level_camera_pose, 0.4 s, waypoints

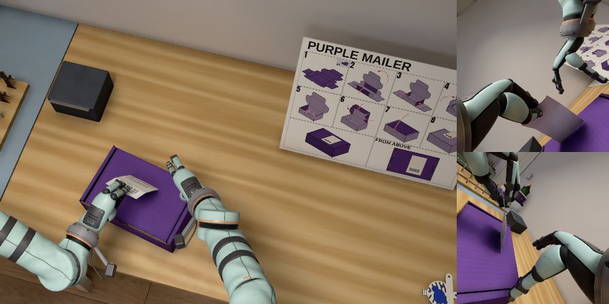R -114 1210 447, -17 93 33, -44 -37 82, 81, tips 13 -11 103, 17 88 105, 4 90 105. L -229 1176 419, 34 64 69, -28 77 -57, 0, tips 13 -34 104, 17 -41 105, 6 -41 105. Base. Camera 1346, -1 92 39, 100 1 0
R472803362483593533456463582081t500500500i500500500m500500500 L443794355534564569472577443000t500500500i500500500m500500500 B500500500

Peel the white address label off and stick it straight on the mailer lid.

R472802362483593533456462582081i500501500m500499500 L450800353534564569471577443000t501483493i499514493m498507496
